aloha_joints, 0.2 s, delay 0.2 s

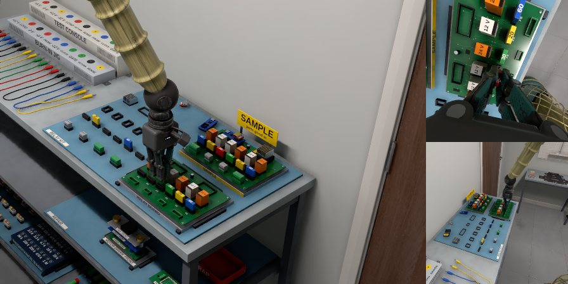R joints 139 19 -23 110 3 -26 61, 621 -535 87, 0 0 -100, -100 5 0, 8. Torso joints 702. Base. Camera -365 -1565 1147, 63 54 -56, 68 -73 6
[2.424, 0.333, -0.397, 1.912, 0.050, -0.454, 1.067, 0.07, 0.702, 0.000, 0.000, 0.000]

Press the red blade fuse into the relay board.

[2.412, 0.335, -0.393, 1.907, 0.055, -0.448, 1.072, 0.00, 0.702, 0.000, 0.000, 0.000]
